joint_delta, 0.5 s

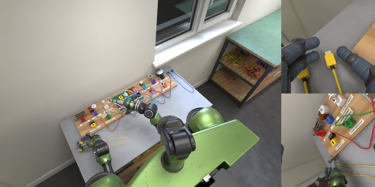R joints -7 -2 136 39 -50 144, 563 -69 1026, 68 37 -63, -45 -47 -76, 126, tips 0 -75 146, 12 74 146, -12 74 146. L joints -11 -9 114 -14 -45 111, 582 252 844, 63 65 -43, 61 -76 -24, 24, tips 0 21 146, 12 -21 147, -12 -20 147. Torso joints 537. Base. Camera -48 159 1995, 51 -33 -79, -56 -83 -2

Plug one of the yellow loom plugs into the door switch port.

Rt500500500i500500500m500500500 L496495462470541535499t500500499i500500500m500500500 B500500500
